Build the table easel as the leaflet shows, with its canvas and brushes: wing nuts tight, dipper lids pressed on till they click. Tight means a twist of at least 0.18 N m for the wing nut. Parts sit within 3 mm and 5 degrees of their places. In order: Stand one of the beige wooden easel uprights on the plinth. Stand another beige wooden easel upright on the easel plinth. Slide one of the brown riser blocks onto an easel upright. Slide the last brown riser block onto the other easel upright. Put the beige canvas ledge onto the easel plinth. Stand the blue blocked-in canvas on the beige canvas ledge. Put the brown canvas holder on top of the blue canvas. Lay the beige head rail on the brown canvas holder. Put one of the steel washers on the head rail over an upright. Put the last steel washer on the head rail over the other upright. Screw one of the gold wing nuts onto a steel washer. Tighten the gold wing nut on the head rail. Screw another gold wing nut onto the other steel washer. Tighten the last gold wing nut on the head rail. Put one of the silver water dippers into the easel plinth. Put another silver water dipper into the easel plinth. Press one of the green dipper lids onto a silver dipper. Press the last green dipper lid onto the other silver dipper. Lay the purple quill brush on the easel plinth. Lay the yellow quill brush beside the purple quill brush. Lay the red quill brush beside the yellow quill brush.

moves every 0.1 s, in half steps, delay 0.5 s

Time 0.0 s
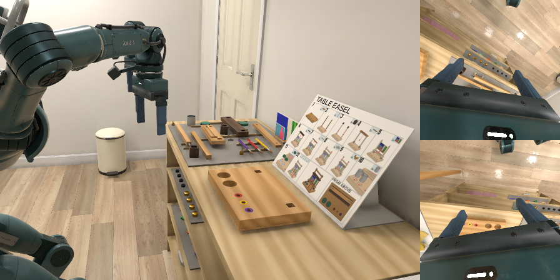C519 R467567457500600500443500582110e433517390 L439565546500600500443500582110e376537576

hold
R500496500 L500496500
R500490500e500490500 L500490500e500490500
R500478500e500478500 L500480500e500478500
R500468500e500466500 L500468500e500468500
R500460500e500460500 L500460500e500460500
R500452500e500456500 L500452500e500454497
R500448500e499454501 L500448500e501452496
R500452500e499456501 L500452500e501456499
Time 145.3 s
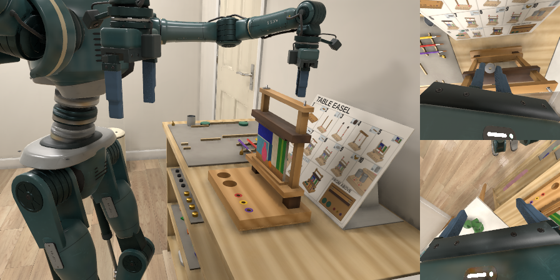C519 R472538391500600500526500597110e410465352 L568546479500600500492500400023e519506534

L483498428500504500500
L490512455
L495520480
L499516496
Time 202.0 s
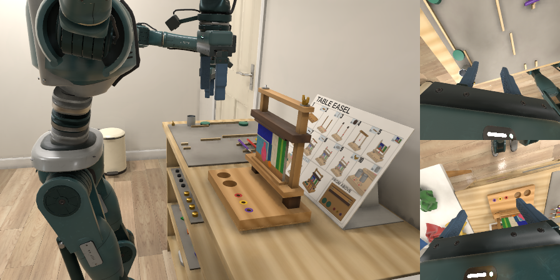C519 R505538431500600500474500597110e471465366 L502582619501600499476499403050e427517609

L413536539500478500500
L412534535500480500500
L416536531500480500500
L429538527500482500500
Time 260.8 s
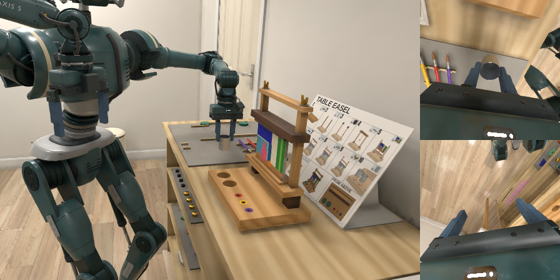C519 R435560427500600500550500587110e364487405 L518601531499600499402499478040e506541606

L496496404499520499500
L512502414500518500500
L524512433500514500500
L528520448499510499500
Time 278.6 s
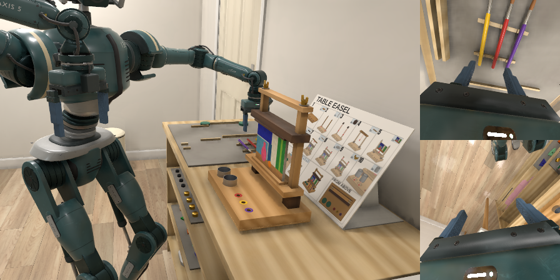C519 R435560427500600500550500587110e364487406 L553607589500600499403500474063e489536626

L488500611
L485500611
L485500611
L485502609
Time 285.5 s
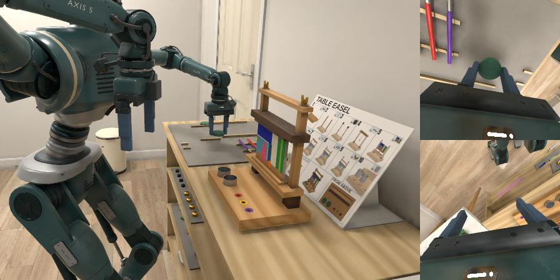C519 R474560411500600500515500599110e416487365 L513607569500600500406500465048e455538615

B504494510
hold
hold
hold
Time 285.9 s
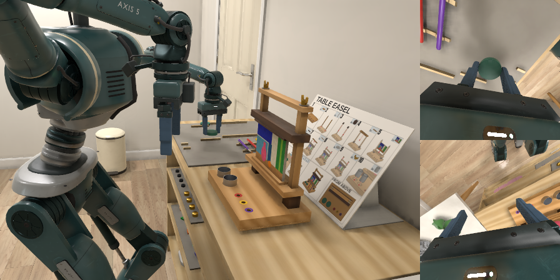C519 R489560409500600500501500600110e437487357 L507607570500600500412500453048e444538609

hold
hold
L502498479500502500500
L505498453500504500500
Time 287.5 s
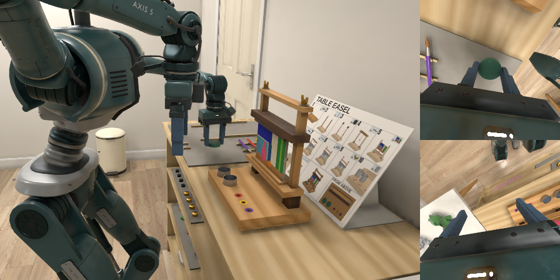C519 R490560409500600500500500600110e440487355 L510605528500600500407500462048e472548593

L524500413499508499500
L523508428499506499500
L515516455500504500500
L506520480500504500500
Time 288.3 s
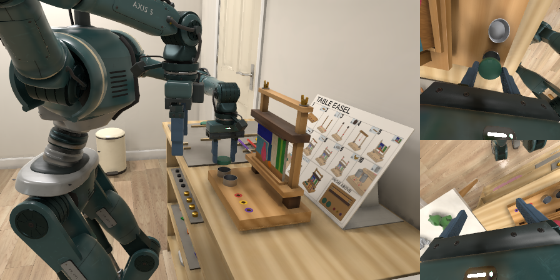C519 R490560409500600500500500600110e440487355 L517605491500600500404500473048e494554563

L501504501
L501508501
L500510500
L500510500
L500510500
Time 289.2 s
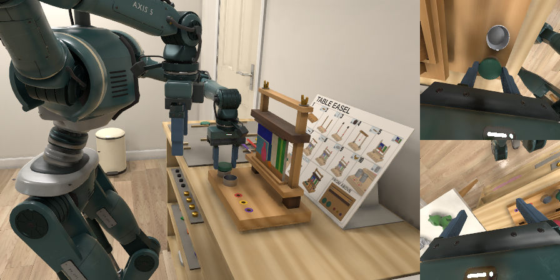C519 R490560409500600500500500600110e440487355 L518609490500600499403500474048e494556562

hold
hold
hold
hold
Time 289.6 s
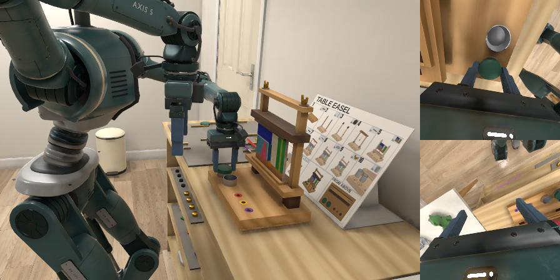C519 R490560409500600500500500600110e440487355 L518610490500600499403500474048e494556562

L500502500
L500504500
hold
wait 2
L500502500
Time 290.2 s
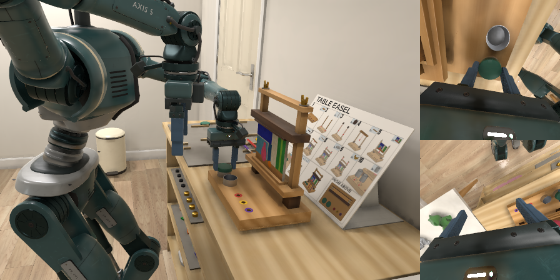C519 R490560409500600500500500600110e440487355 L518610490500600499403500474048e494556562

L500506500
L499508501
L499508501
L500506500
hold
L500500500
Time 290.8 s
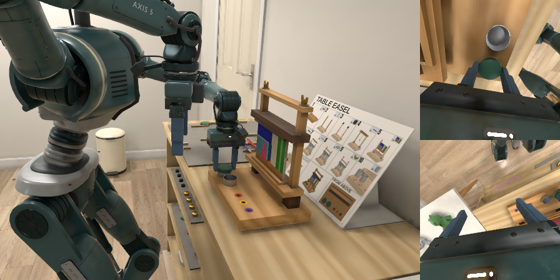C519 R490560409500600500500500600110e440487355 L518611490500600499403500474048e494556562

hold
hold
hold
hold
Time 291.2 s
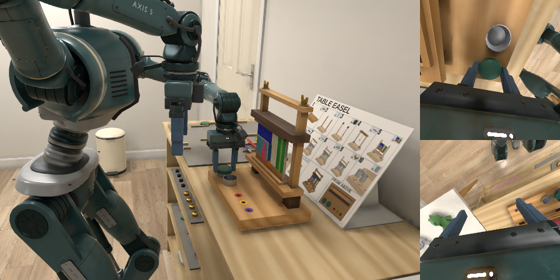C519 R490560409500600500500500600110e440487355 L518611490500600500403500474048e494557562

hold
L500500500500500500515
hold
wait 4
L500488500
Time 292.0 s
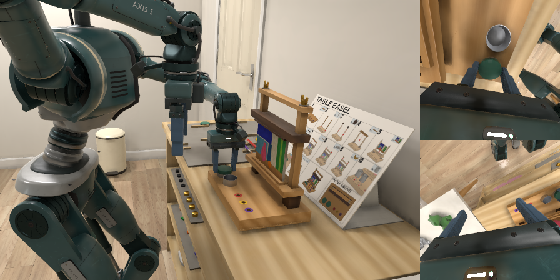C519 R490560409500600500500500600110e440487355 L518611490500600499403500474062e494557562

L500468500
L497460508500494500500
L493468521500482500500
L485484548500468500500
L474498580500456500500
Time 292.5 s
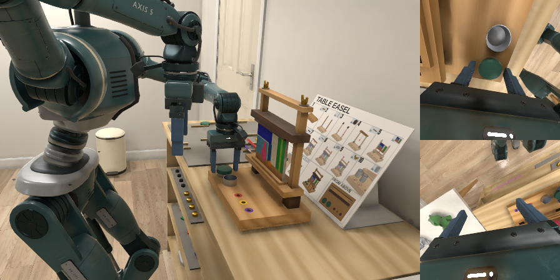C519 R490560409500600500500500600110e440487355 L518610490500600499403500474063e494556562

L468508603499450501500
L467514610499450501500
L472516613501450501500
L482516614501452501500
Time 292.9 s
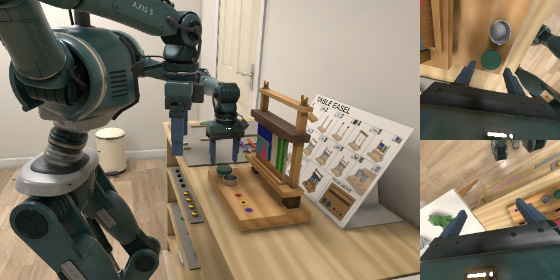C519 R490560409500600500500500600110e440487355 L515604498500600499409500458063e492554567

L493516614500452500500
L500514616500452500500
L509512616501452501500
L516510615501452501500
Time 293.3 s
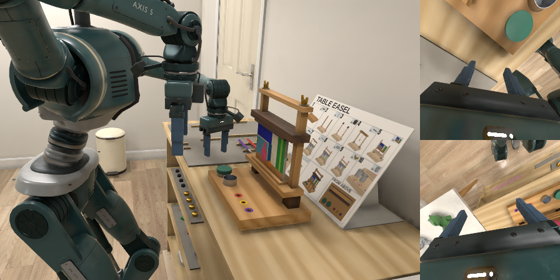C519 R490560409500600500500500600110e440487355 L509607521500600499431499428063e477553587

L520510614500454500500
L525508612500454500500
L527508612501454499500
L527506615501454499500
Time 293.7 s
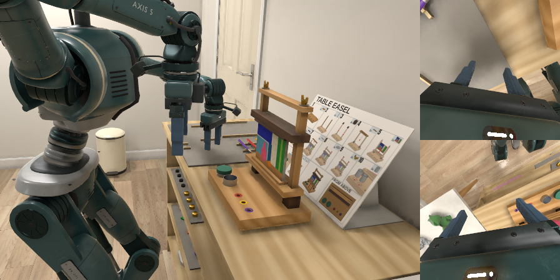C519 R490560409500600500500500600110e440487355 L509610543500600499457499410063e460548600

L522504615501456501500
L516502615500456500500
L508502615501454499500
L500498616501454499500
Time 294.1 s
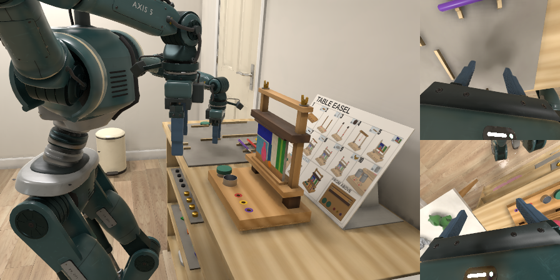C519 R490560409500600500500500600110e440487355 L514611568500600499491499400063e450544605

L492496616500456500500
L482494614501458501500
L472490613501458501500
L464488610501460499500
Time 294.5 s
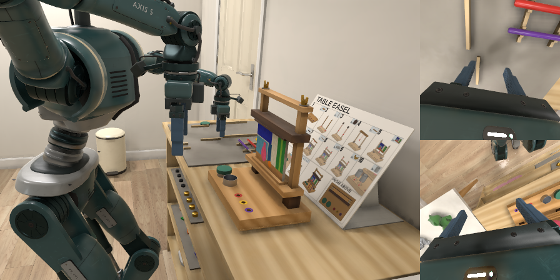C519 R490560409500600500500500600110e440487355 L518612593500600499525499403063e445542607

L458488609501462499500
L455490607500462500500
L457496600500460500500
L460502591501460501500
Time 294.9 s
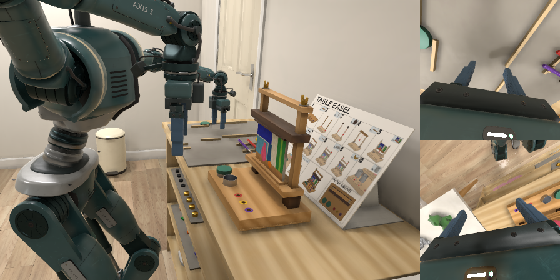C519 R490560409500600500500500600110e440487355 L515611617500600499555499416063e442540608

L472510569501468501500
L485518536501480499500
L496516513501490499500
L499508504
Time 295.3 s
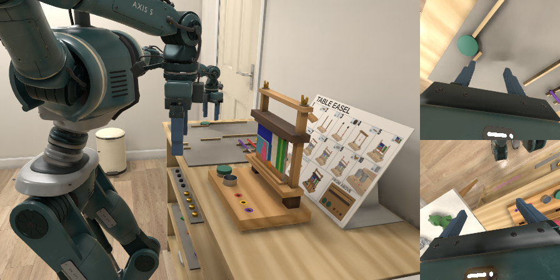C519 R490560409500600500500500600110e440487355 L505609640500600499577499436063e439538609

hold
hold
hold
hold
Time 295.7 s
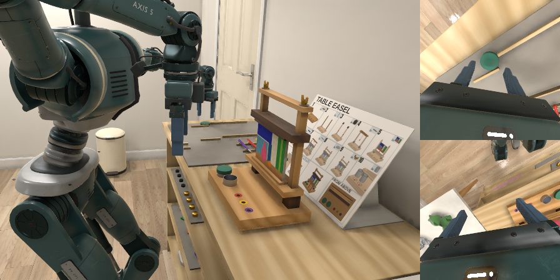C519 R490560409500600500500500600110e440487355 L501612650501600499587499450063e441540608

hold
L501500499
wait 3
L500514497
L500526497501500501500
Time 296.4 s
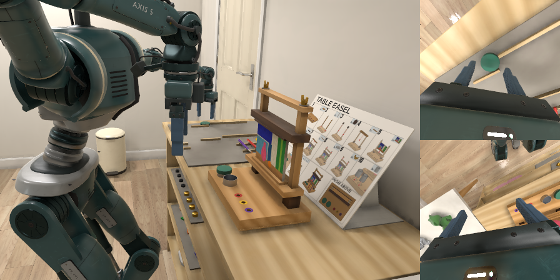C519 R490560409500600500500500600110e440487355 L501612650501600499587499450063e441540608

L499536499
L499536501e514506497
L500528500
L501518499
hold
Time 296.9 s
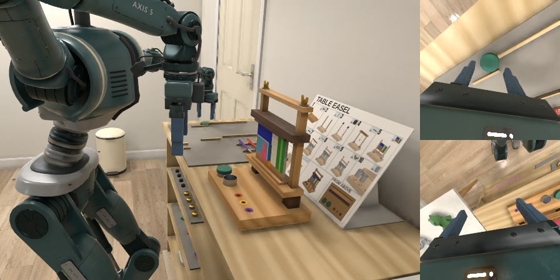C519 R490560409500600500500500600110e440487355 L501615650500600500587500450063e442541608

hold
hold
hold
L500500500500500500460
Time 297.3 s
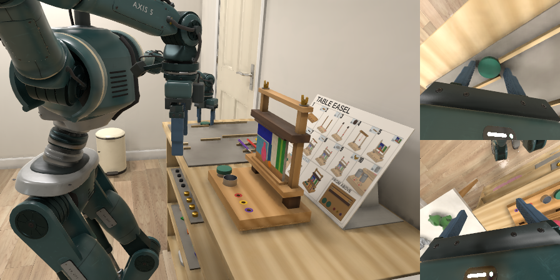C519 R490560409500600500500500600110e440487355 L501621649500600500587500450063e444542607

L500500500500500500460
L500500500500500500460
L500500500500500500460
L500500500500500500490
L500500500500500500490
L500498500500500500490
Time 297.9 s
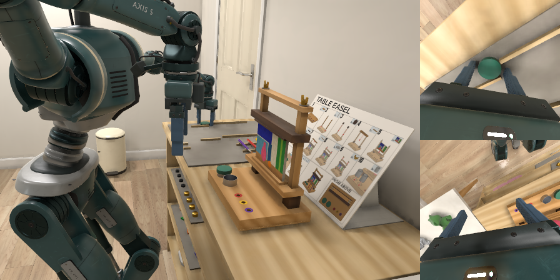C519 R490560409500600500500500600110e440487355 L501621649500600500587500450053e444542607

L500484500
L501470499500502500500
L505468485500514500500
L511472465500528500500
L521478435500542500500
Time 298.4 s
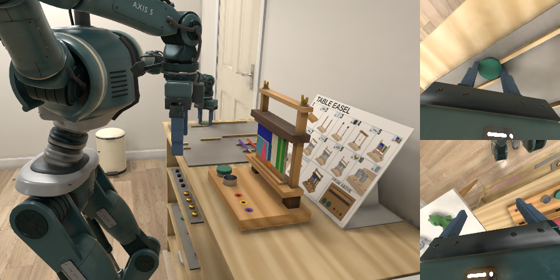C519 R490560409500600500500500600110e440487355 L501621649500600500587500450048e444542607

L527482407499550501500
L532488392499552501500
L533492390500552500500
L532496389499552499500
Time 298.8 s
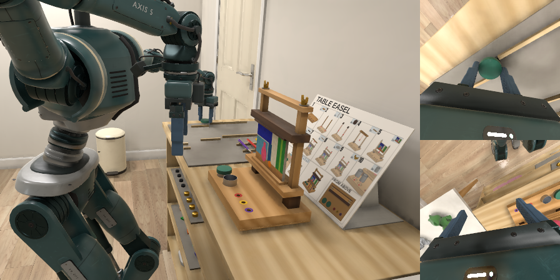C519 R490560409500600500500500600110e440487355 L502616647500600500583500444048e440539608

L529496386497550500500
L525496385499548501500
L521494386499548501500
L514494384499548501500
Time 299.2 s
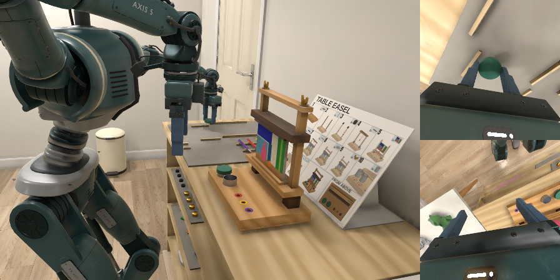C519 R490560409500600500500500600110e440487355 L508612627500600501557501418048e438537609

L507492386500548500500
L502490384500548500500
L498490385499546501500
L494490384499544501500
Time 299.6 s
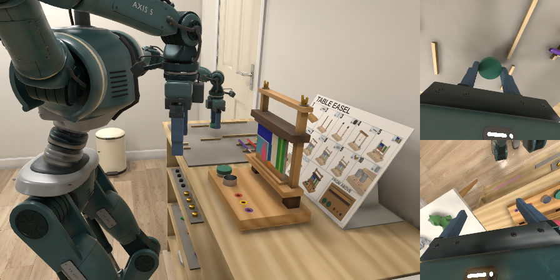C519 R490560409500600500500500600110e440487355 L514611603500600500523500403048e441539608

L490490385497544500500e543510484
L485488387497544500500e546512481
L482488386500544500500
L484490385500542500500
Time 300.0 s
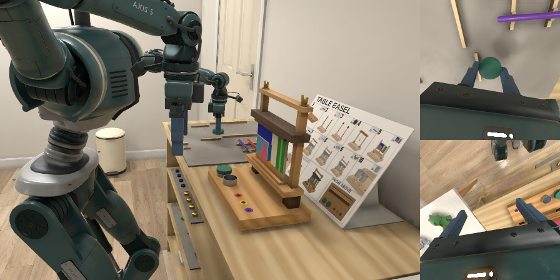C519 R490560409500600500500500600110e440487355 L515609575500600500483500401048e448542606

L490490385499540501500
L494490384499540501500
L498490385500540500500
L504492386500538500500
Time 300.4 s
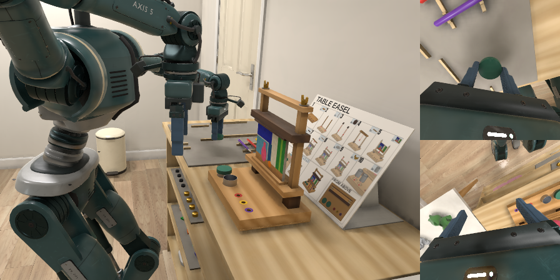C519 R490560409500600500500500600110e440487355 L512606550500600500452500412048e457546602

L509492386500534500500
L516494384499532501500e575508408
L524496386497532500500
L529500389499530499500
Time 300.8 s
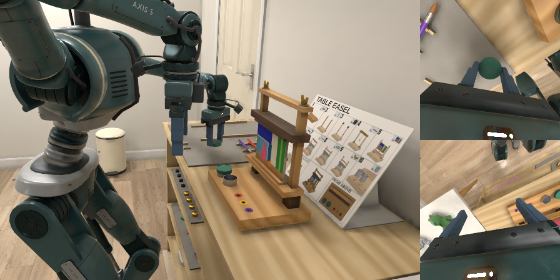C519 R490560409500600500500500600110e440487355 L510604525500600500428500431048e473552591

L532502392499528499500
L530506399499528499500
L526514414499526499500
L517520445499518499500
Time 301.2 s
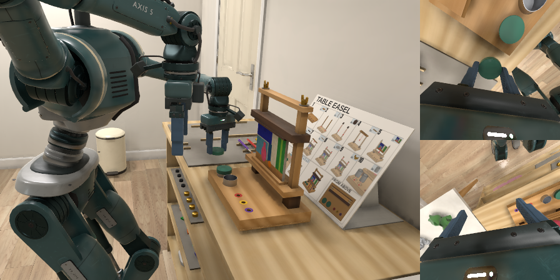C519 R490560409500600500500500600110e440487355 L513603504499600500414499448048e489554572

L510520476499508499500
L503514494
L501506499500502500500
hold
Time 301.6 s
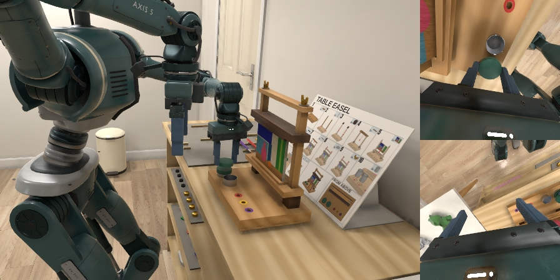C519 R490560409500600500500500600110e440487355 L520604479499600500405499470048e498555551

hold
hold
hold
L500500503
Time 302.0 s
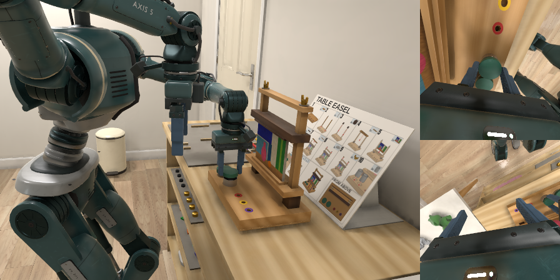C519 R490560409500600500500500600110e440487355 L521607476500600499403500474048e499556548

hold
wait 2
L500502500
L500506500
L500510500
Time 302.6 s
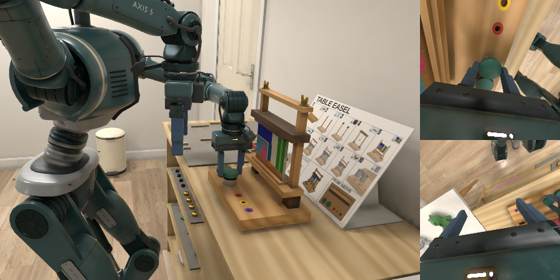C519 R490560409500600500500500600110e440487355 L521607476500600500403500475048e499556548

L500512500
L500512500
L500510500
L500500500
hold
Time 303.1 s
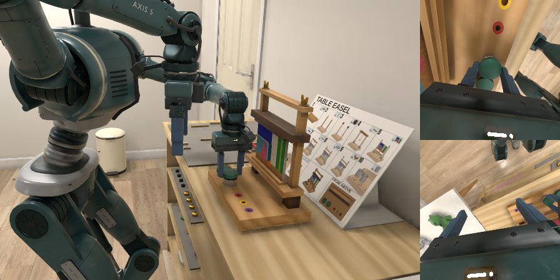C519 R490560409500600500500500600110e440487355 L521609476500600500403500475048e498556548

hold
hold
hold
hold
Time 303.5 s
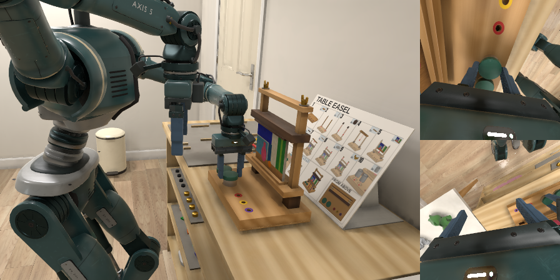C519 R490560409500600500500500600110e440487355 L521609476500600500403500475048e498557548

L500502500
L500504500
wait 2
L500500500
L499496501
hold
L500498500499500499500
L499500499
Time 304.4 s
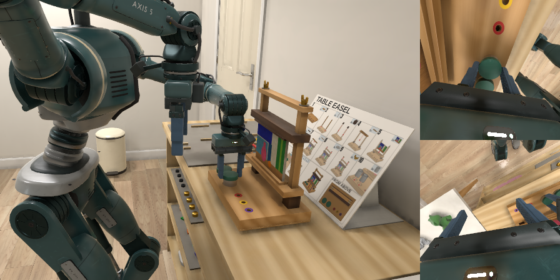C519 R490560409500600500500500600110e440487355 L521610476500600499403500475048e498557548

L499502499
L500506500
L500508500
hold
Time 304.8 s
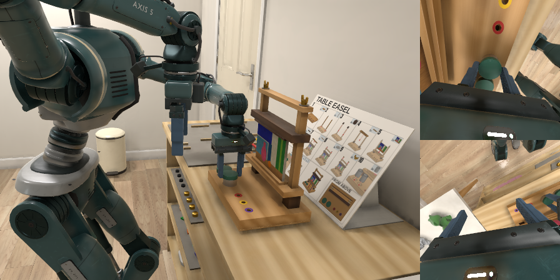C519 R490560409500600500500500600110e440487355 L521609476500600499403500475048e498557549

hold
L500502500
L500500500
hold
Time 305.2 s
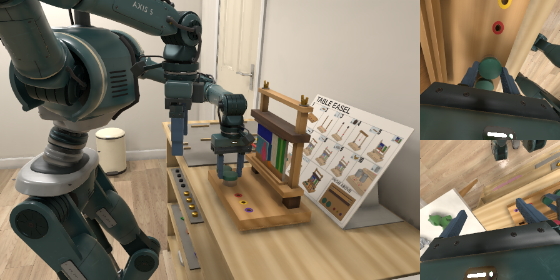C519 R490560409500600500500500600110e440487355 L521610476501600499403500475048e498557549

L501500501
hold
L501502501
L500506500
L500508500
L500510500
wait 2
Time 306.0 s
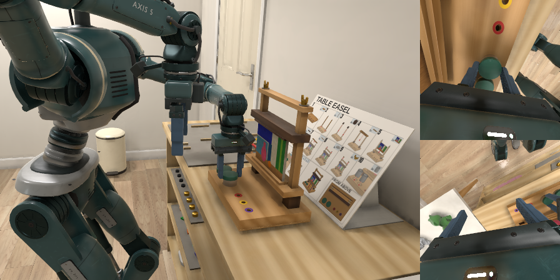C519 R490560409500600500500500600110e440487355 L521610476500600499403500475048e498557549

L499504501
L499500501
L500500500
L501500499501500501500
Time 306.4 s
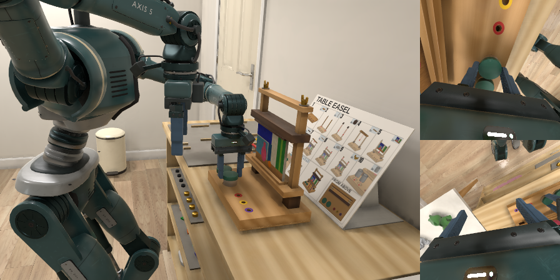C519 R490560409500600500500500600110e440487355 L521610476501600499403500475048e498557549

hold
L501502499
L500506500
L500508500
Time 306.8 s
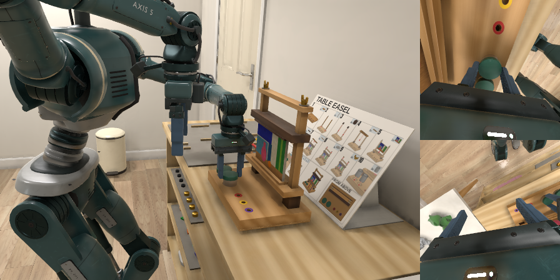C519 R490560409500600500500500600110e440487355 L521610476500600499403500475048e498557549

L499510501
hold
hold
L499504501
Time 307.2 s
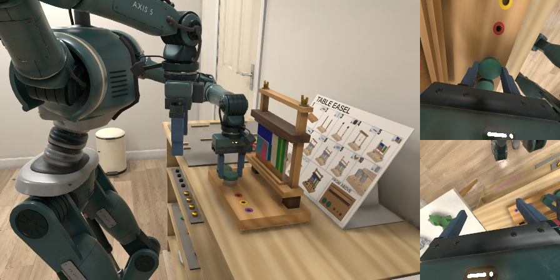C519 R490560409500600500500500600110e440487355 L521610476500600499403500475048e498557548

L499500501
L500500500
L501502499500500503500
hold
L500504500
